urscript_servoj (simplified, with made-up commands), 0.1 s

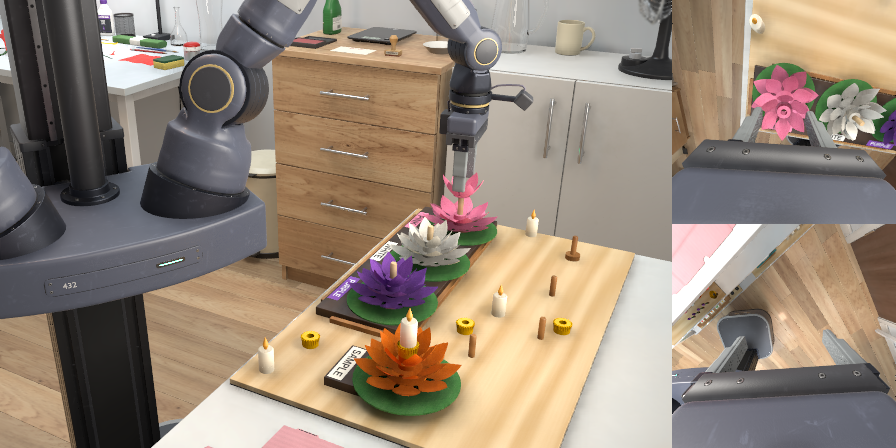R joints 9 8 -10 96 -19 70 -14, 395 -392 283, 0 0 -100, 0 -100 0, 110. L joints 46 18 -32 104 7 42 -41, 168 585 122, 0 0 -100, 63 -78 0, 61. Torso joints 510. Base. Camera 1106 -193 585, -79 44 -42, 49 87 0
right: servoj([0.1570, 0.1468, -0.1797, 1.6725, -0.3238, 1.2246, -0.2376])
right: rq_move(0)
left: servoj([0.8106, 0.3093, -0.5592, 1.8119, 0.1172, 0.7298, -0.7109])
left: rq_move(113)
set_torso([0.510])
set_base([0.000, 0.000, 0.0000])

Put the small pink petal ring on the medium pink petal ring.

left: servoj([0.8284, 0.3391, -0.5465, 1.8178, 0.1392, 0.6970, -0.7280])
left: rq_move(119)
set_base([0.000, 0.000, 0.0001])
